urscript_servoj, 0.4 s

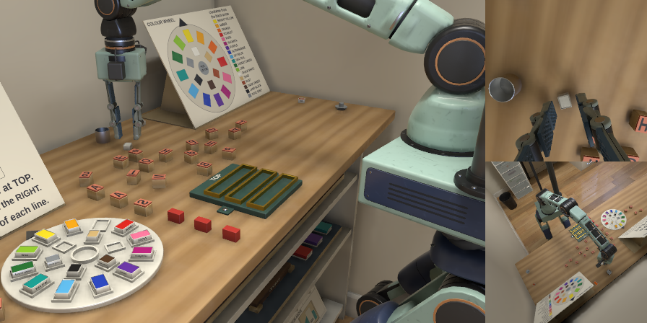R joints -18 62 -3 49 3 69 67, 675 199 49, 1 1 -100, -78 -62 -1, 31. Torso joints 303. Base. Camera -229 817 435, 61 -69 -40, -75 -66 0
servoj([-0.3197, 1.0744, -0.0548, 0.8534, 0.0551, 1.2062, 1.1733])
rq_move(197)
set_torso([0.303])
set_base([0.000, 0.000, 0.0000])

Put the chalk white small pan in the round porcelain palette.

servoj([-0.3211, 1.1061, -0.0562, 0.8515, 0.0580, 1.1774, 1.1818])
